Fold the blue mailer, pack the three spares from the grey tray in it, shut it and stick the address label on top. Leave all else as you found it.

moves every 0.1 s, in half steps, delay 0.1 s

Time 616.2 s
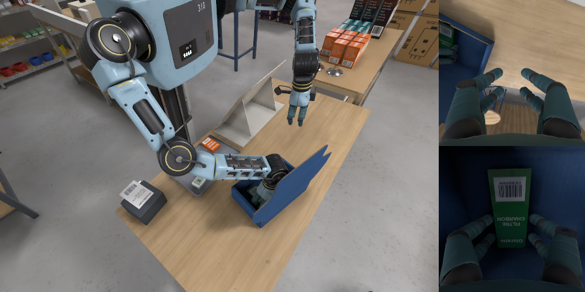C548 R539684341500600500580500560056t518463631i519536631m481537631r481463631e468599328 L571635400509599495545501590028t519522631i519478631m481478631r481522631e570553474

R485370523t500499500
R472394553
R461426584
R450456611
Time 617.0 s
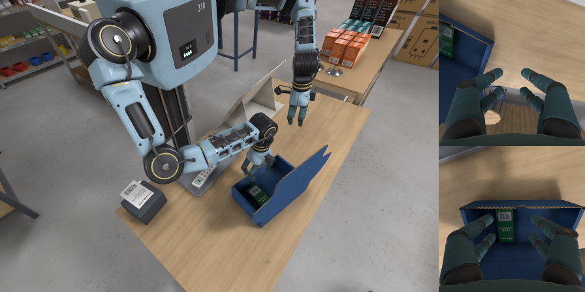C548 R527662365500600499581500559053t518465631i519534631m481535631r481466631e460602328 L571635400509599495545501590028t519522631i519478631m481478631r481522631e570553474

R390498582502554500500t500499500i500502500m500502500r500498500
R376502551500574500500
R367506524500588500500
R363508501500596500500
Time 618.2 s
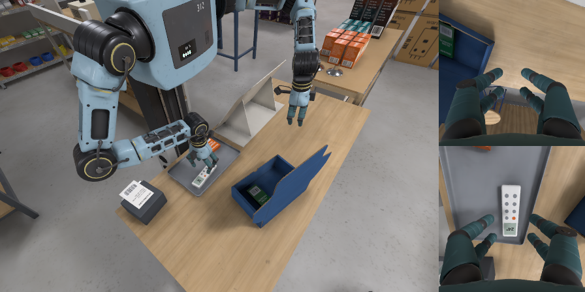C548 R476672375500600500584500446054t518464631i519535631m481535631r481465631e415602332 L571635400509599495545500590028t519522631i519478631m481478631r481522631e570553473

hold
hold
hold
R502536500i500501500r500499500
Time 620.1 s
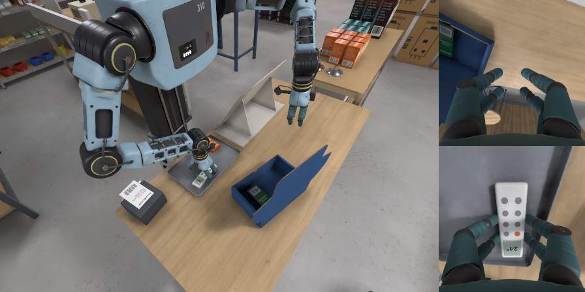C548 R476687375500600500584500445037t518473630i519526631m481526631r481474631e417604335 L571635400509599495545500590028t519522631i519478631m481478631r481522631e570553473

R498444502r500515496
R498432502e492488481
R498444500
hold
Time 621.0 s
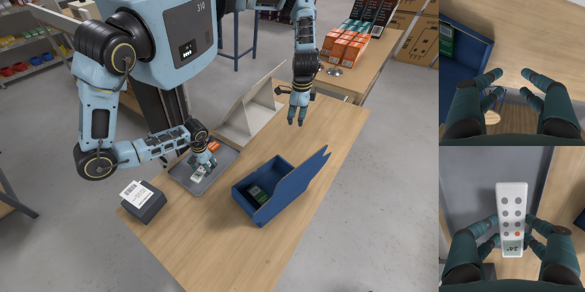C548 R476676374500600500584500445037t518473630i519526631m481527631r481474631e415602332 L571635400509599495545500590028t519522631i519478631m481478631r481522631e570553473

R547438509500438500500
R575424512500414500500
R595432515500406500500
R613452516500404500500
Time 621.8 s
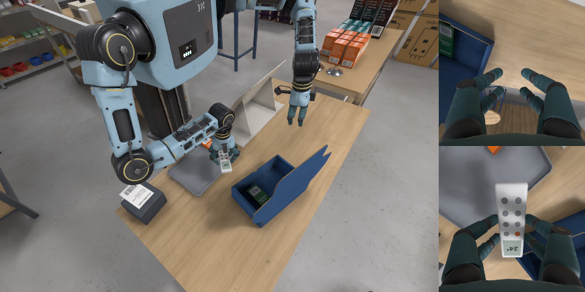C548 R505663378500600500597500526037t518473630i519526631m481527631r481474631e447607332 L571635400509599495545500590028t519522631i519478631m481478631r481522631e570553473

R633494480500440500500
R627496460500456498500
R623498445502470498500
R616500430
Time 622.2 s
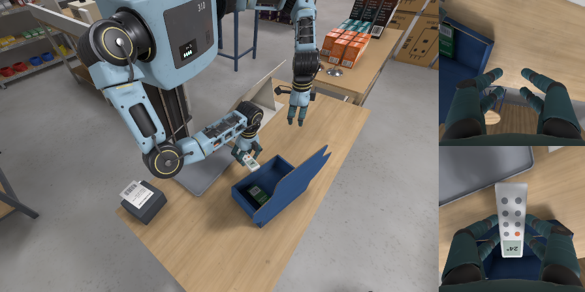C548 R526663375499600500583501556037t518473630i519526631m481527631r481474631e465603333 L571635400509599495545500590028t519522631i519478631m481478631r481522631e570553474

R611500420
R606502413500498498500
R600502416
R571502437
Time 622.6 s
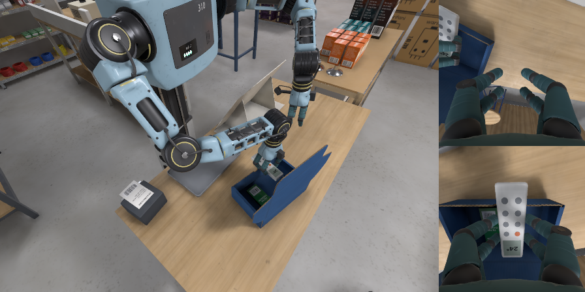C548 R545664362498600500580501560037t518473630i519526631m481527631r481474631e476597334 L571635400509599495545500590028t519522631i519478631m481478631r481522631e570553474

hold
hold
R501498494
hold
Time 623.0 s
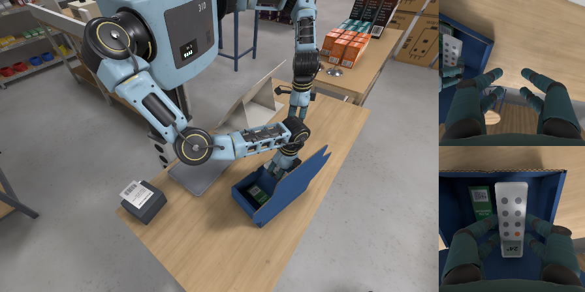C548 R552664357499600500580501560037t518473630i519526631m481527631r481474631e480595335 L571635400509599495545501590028t519522631i519478631m481478631r481522631e570553474

R496498498500500498500
hold
R498500500
R498504500
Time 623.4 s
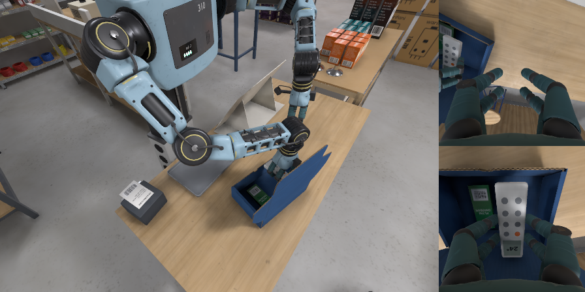C548 R552664356500600500580500560037t518473630i519526631m481527631r481474631e479596334 L571635400509599495545501590028t519522631i519478631m481478631r481522631e570553474

R498528500
R496558500
R496584500
R496594500
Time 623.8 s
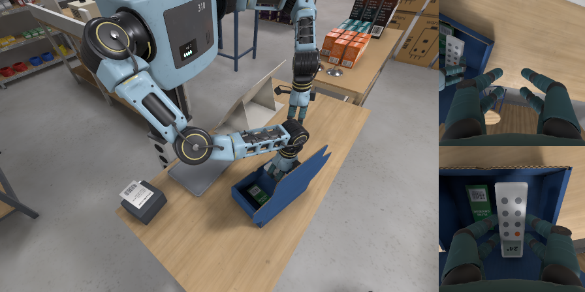C548 R552669356499600500580500560037t518473630i519526631m481527631r481474631e481596337 L571635400509599495545501590028t519522631i519478631m481478631r481522631e570553474

R496588502
R496576502t500507498i500489497m500488497r500511497
R496558502t500502499i500496499m500496499r500504499
R496542500t500499500i500501500m500501500r500499500
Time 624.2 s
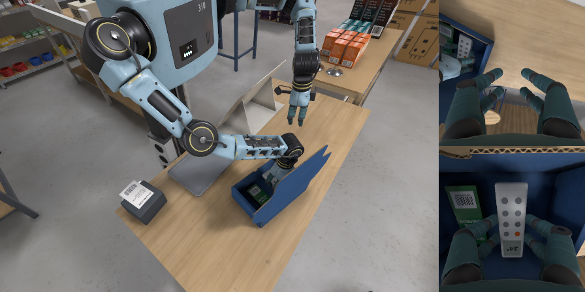C548 R552683356499600500580500560037t518473630i519527631m481527631r481473631e484596345 L571635400509599495545500590028t519522631i519478631m481478631r481522631e570553474

R496524500t500497500i500503500m500503500r500497500
Rt500496500i500504500m500504500r500496500
Rt500497500
hold
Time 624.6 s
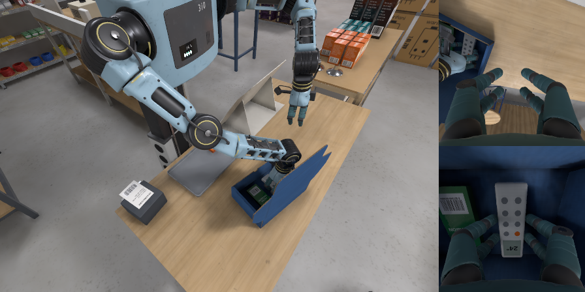C548 R552688356500600500580500560044t518470630i519530631m481529631r481470631e485595347 L571635400509599495545501590028t519522631i519478631m481478631r481522631e570553474

Rm500502500
Rm500502500
Rm500502500
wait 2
R496454500i500501500
R494406503e469506436
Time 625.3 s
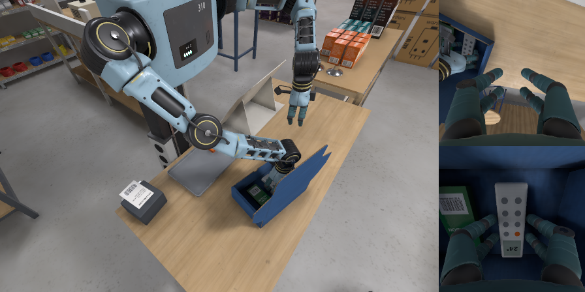C548 R552686356500600500580500560046t518469630i519531630m481532630r481469631e485596346 L571635400509599495545501590028t519522631i519478631m481478631r481522631e570553474

R487372509r500499500e460506421
R472368517i500501500e462502429
R443394540t500499501
R417428563t500493501i500507501m500506501r500494501
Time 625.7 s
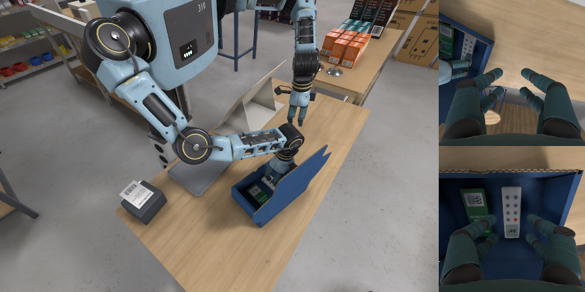C548 R549667359501600500580499560047t518468630i519532630m481532630r481468631e477597334 L571635400509599495545501590028t519522631i519478631m481478631r481522631e570553474

R395458579t500492501i500508501m500508501r500492501
R386476588t500493500
R381486592500498502500i500504500
R381492594
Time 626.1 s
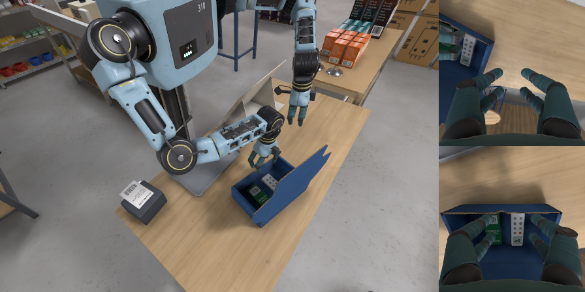C548 R532662372501600500580499560062t518460631i519539631m481539631r481461632e467602332 L571635400509599495545501590028t519522631i519478631m481478631r481522631e570553474

R383498598500494502500
R384500600502492502500
R386504600502490502500
R386506600502488502500
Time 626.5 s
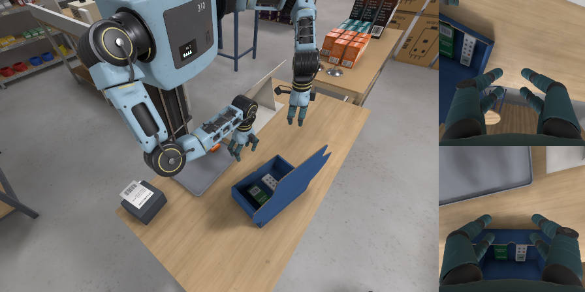C548 R514662388500600500578500563063t518460631i519540631m481540631r481461632e458607335 L571635400509599495545501590028t519522631i519478631m481478631r481522631e570553474

R388508600500486502500
R388508602500484500500
R390508603502484500500
R393514599502484500500e475516546
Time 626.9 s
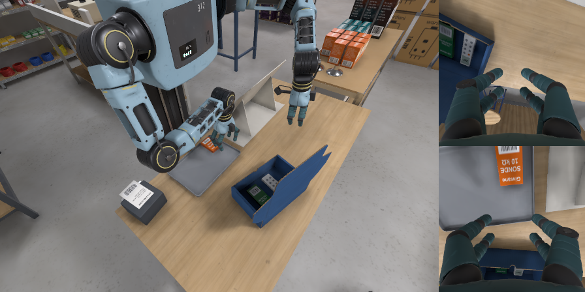C548 R496663404500600499572500569063t518460631i519540631m481540631r481461632e452610342 L571635400509599495545501590028t519522631i519478631m481478631r481522631e570553474

R408542582502486500500e479512542
R428566565e484510536
R456560537500494500500e487506525
R476536519
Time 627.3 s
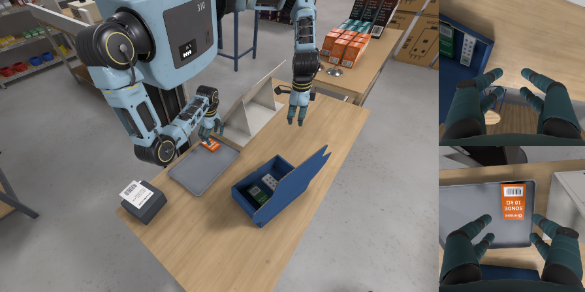C548 R484671416500600499568500574063t518460631i519540631m481540631r481461632e449612348 L571635400509599495545501590028t519522631i519478631m481478631r481522631e570553474

hold
R496504502502500500500
hold
hold
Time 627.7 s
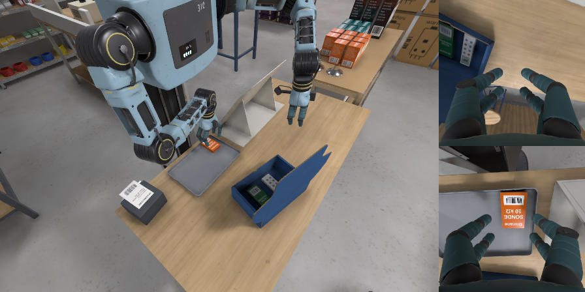C548 R483673417500600500567500574063t518460631i519540631m481540631r481461632e449612349 L571635400509599495545501590028t519522631i519478631m481478631r481522631e570553473

R496536502
R494570503
R491580505
R494566503t500505500i500495500m500496500r500505500
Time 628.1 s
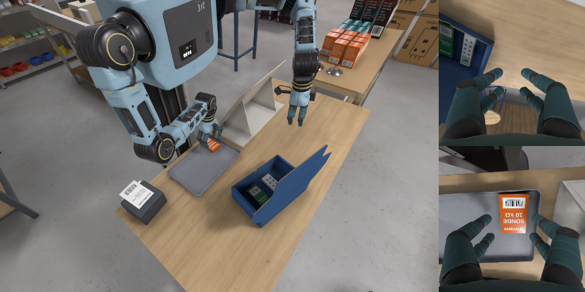C548 R483681417500600500567500574063t518460631i519540631m481540631r481461632e449612351 L571635400509599495545501590028t519522631i519478631m481478631r481522631e570553474

R496544502
R498526500t500505500i500495500m500495500
Rt500505500i500495500m500495500r500505500
R500506502t500504500i500495500m500495500r500504500
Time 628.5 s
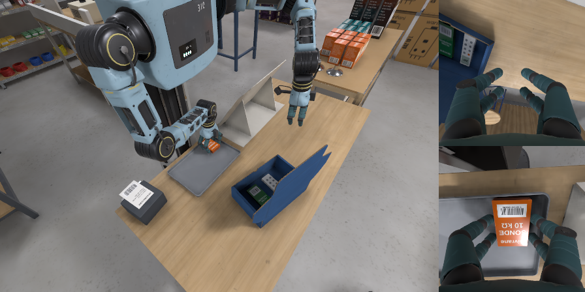C548 R483687418500600500567500574053t518465631i519535631m481535631r481465632e449612352 L571635400509599495545501590028t519522631i519478631m481478631r481522631e570553474

R500502502500502500500t500502499i500497499m500497499r500503499
Rt500506499i500491498m500491498r500509498
Rt500510498i500485497m500485497r500516497
R500498502t500511498i500483497m500483497r500517496
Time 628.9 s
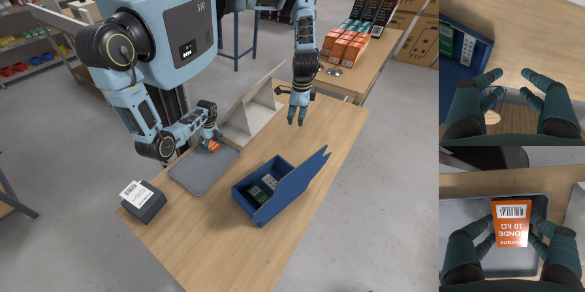C548 R483687418500600500568500573050t518467631i519533631m481533631r481467631e449613352 L571635400509599495545501590028t519522631i519478631m481478631r481522631e570553473

R500484502
R498468500r500516497
R498444500
R498432500
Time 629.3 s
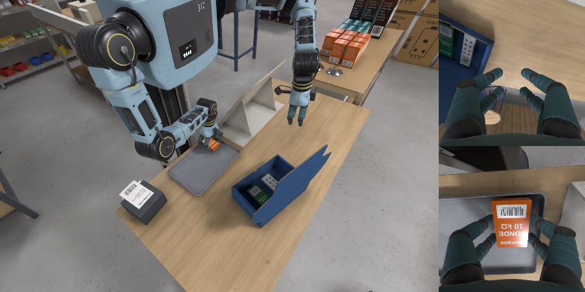C548 R483683418500600500568500573049t518467630i519533631m481533631r481468631e448612352 L571635400509599495545501590028t519522631i519478631m481478631r481522631e570553474

R498444500
hold
hold
hold
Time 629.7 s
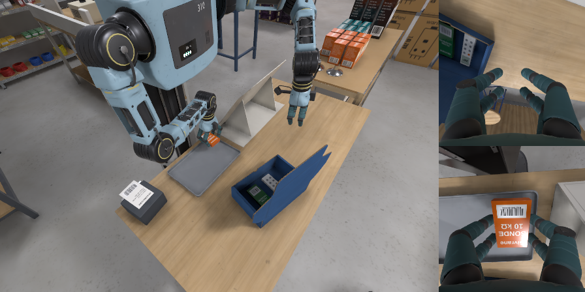C548 R483676418500600500568500573049t518467630i519533631m481533631r481468631e448612351 L571635400509599495545501590028t519522631i519478631m481478631r481522631e570553474

hold
hold
R516466480500504500500
R539436460500508500500e518492468
R561424438500512500500e525488456
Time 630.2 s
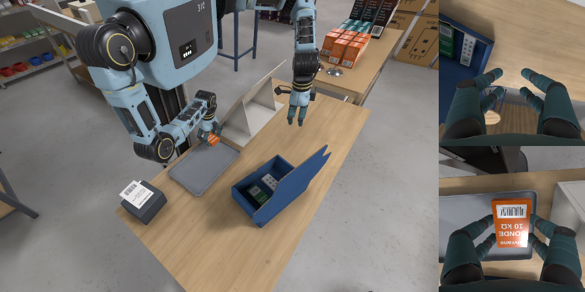C548 R484674417500600500569500573049t518467630i519533631m481533631r481468631e449612349 L571635400509599495545501590028t519522631i519478631m481478631r481522631e570553474

R575434424500514500500e529486453
R584454415500514500500
R591472407498512500500
R593484406498512500500
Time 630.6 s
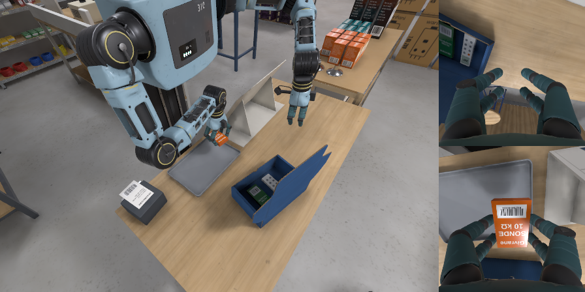C548 R496664405500600501574500567049t518467630i519533631m481533631r481468631e453610341 L571635400509599495545501590028t519522631i519478631m481478631r481522631e570553474

R593490404498512500500
R589492401500510500500
R588494397500510498500
R582496392
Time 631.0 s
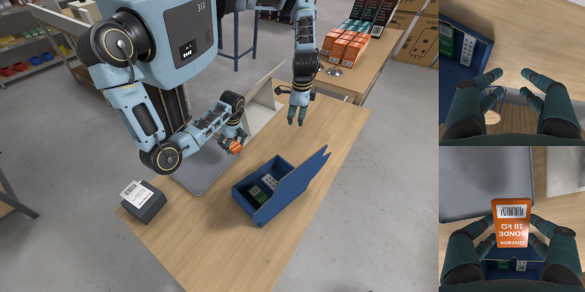C548 R512662390499600500578501563049t518467630i519533631m481533631r481468631e458606335 L571635400509599495545501590028t519522631i519478631m481478631r481522631e570553474

R575498388498506498500
R567500385
R562502380
R556502377500502500500
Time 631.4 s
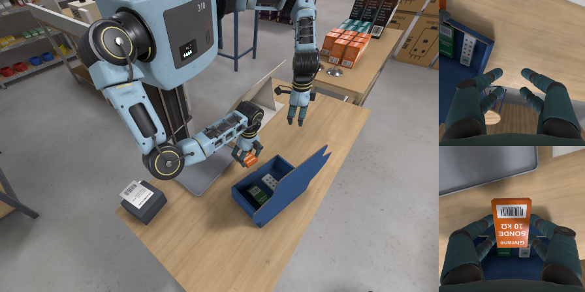C548 R524662371500600500580500560049t518467630i519533631m481533631r481468631e461602328 L571635400509599495545501590028t519522631i519478631m481478631r481522631e570553474

R552502375
R550502375
R547502380
R534500413
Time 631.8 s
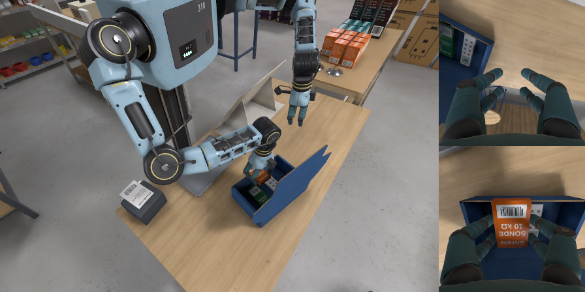C548 R533663351499600500580501560049t518467630i519533631m481533631r481468631e463598323 L571635400509599495545501590028t519522631i519478631m481478631r481522631e570553474

hold
hold
hold
hold
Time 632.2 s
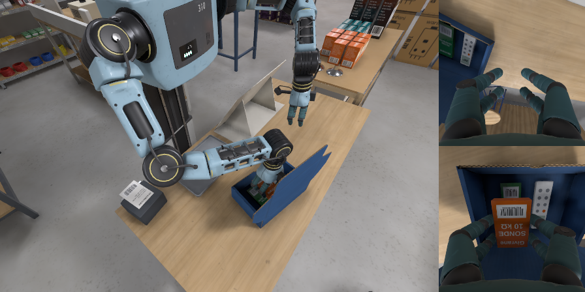C548 R537663343499600500580500560049t518467630i519533631m481533631r481468631e464597321 L571635400509599495545500590028t519522631i519478631m481478631r481522631e570553474

R498500500
R498506500
R498532500
R498564502
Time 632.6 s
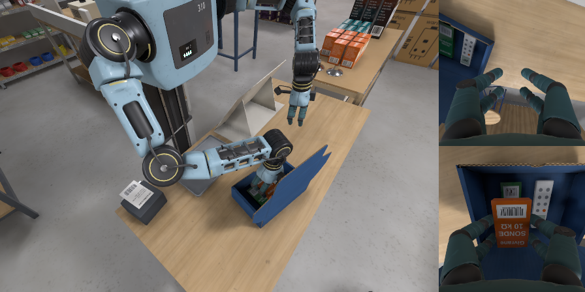C548 R537664343500600500580500560049t518467630i519533631m481533631r481468631e464597322 L571635400509599495545501590028t519522631i519478631m481478631r481522631e570553474

R498586502
R496594502
R496580502
R496562500t500507499i500488498m500488498r500512498
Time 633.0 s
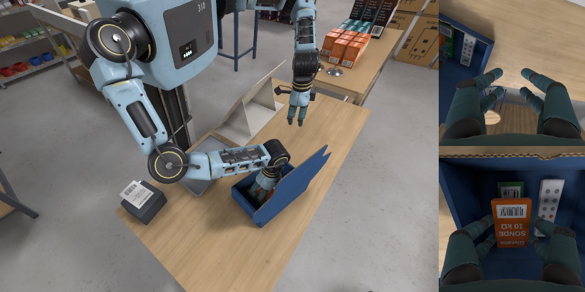C548 R537677343499600500580501560049t518467630i519533631m481533631r481468631e466599327 L571635400509599495545500590028t519522631i519478631m481478631r481522631e570553474

R496538502t500502500i500496500m500496500r500504500
R498520502t500499500i500501500m500501500r500499500
Rt500497500i500503500m500503500r500497500
Rt500495500i500505500m500505500r500495500
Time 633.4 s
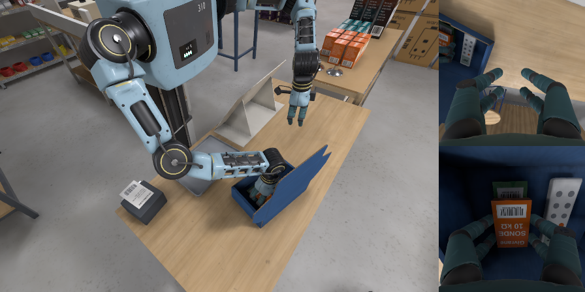C548 R537684343499600500580500560052t518466630i519534631m481535631r481466631e467600329 L571635400509599495545500590028t519522631i519478631m481478631r481522631e570553474

hold
hold
Rr500498500
hold
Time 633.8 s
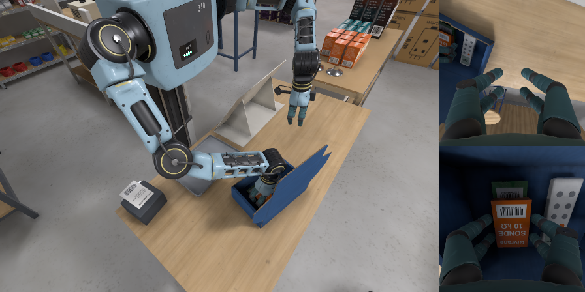C548 R537684343500600500580500560061t518462631i519538631m481539631r481462631e467600329 L571635400509599495545501590028t519522631i519478631m481478631r481522631e570553474

hold
R493456505 L508496481498532498500
R485412510t500506501i500494500m500494500r500506500 L521492460499564494500
R471382509t500512501i500488500m500488500r500512500e462482445 L530490443497588492500
R451380503t500512500i500488500m500488500r500512500 L533490435497598492500
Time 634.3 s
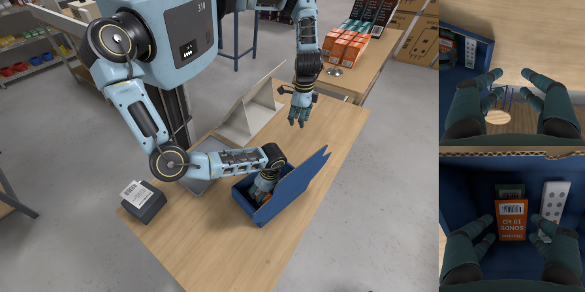C548 R535673345500600500580500560051t518467631i519534631m481535631r481466631e463599324 L574634395509599492567500575028t519522631i519478631m481478631r481522631e571552471

R423400487t500504499i500494499m500494499r500506499 L536488433495602491500
R399424471500498500500t500513497i500480495m500480495r500520495 L537488434495604491500e505494454
R384440455500490500500t500505500i500495500m500495500r500505500 L537488436495604489500e505490452
R383446445498478500500i500497501m500497501r500503501 L536486433495604489500
